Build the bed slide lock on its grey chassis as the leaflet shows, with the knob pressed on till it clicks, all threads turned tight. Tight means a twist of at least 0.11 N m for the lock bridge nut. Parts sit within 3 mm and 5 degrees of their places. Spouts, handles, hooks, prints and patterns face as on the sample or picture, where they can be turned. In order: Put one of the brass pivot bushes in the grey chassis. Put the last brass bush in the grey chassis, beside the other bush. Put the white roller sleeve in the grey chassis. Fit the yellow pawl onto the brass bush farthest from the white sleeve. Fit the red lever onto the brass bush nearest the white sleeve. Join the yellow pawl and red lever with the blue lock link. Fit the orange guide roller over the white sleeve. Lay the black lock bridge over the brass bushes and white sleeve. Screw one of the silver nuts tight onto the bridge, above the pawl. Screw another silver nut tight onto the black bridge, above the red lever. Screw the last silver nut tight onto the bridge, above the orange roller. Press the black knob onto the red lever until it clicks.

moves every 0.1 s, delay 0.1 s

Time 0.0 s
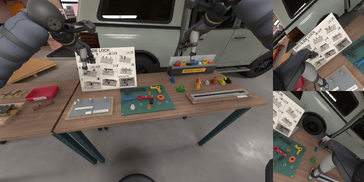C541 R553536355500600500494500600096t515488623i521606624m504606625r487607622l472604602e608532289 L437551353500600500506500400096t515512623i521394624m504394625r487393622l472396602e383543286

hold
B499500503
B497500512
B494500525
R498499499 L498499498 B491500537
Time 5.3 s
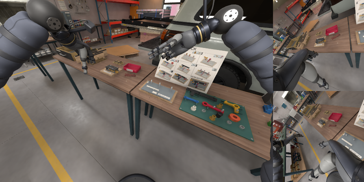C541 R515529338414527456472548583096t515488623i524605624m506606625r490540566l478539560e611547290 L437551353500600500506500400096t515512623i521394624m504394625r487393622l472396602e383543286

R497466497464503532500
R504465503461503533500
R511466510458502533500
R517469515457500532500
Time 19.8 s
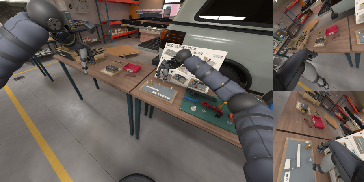C541 R544591385498600502460497592043t515517625i524575625m507576626r490541562l479539557e597566302 L437551353500600500506500400096t515512623i521394624m504394625r487393622l472396602e382543286

R545502474499496500500r500500502
R545502473499496500500r500500502
R546501474499496499500r500500502l501500501
R547502474499496499500t500501500l501500501
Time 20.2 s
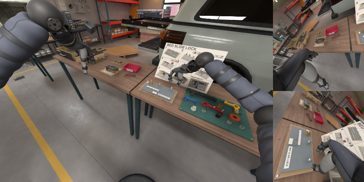C541 R566592373498600501455498589044t515517625i524576625m507576626r490541565l478539558e615567285 L437551353500600500506500400096t515512623i521394624m504394625r487393622l472396602e382543286

R546502474499496500500r500499501
R545501474500496500500
R546502474500496500500
R546502474499496500500
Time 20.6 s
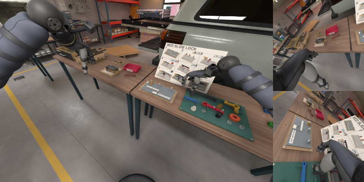C541 R586593361499600501449498586044t515517625i524576625m507576626r490540566l479539559e626565269 L437551353500600500506500400096t515512623i521394624m504394625r487393622l472396602e383543286

R546502474499496499500
R546502474499496499500
R546502474499496500500
R545502474499497500500
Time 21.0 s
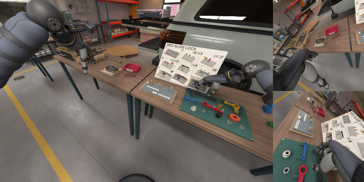C541 R606593350499600500444499583043t515517625i524576625m507576626r490540566l479539559e631560254 L437551353500600500506500400096t515512623i521394624m504394625r487393622l472396602e383543286

R545502474500497500500
R543504475500497500500
R534511481
R522517488499499499500
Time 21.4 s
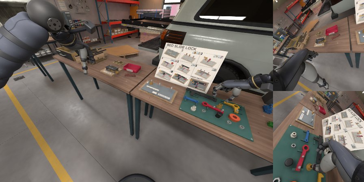C541 R623596340499600500441499581043t515517625i524576625m507576626r490540566l479539559e633555244 L437551353500600500506500400096t515512623i521394624m504394625r487393622l472396602e382543286

R511518494
R503514498
R500507500500500500500
R499502500
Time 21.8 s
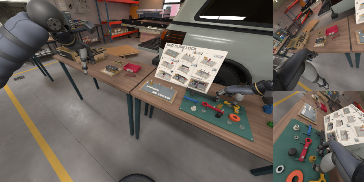C541 R626602338500600500441500580043t515517625i524576625m507576626r490540566l479539559e634554242 L437551353500600500506500400096t515512623i521394624m504394625r487393622l472396602e383543286

hold
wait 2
R498505499t500506499i500495500m500494499
R497510499
R498512499m500495500
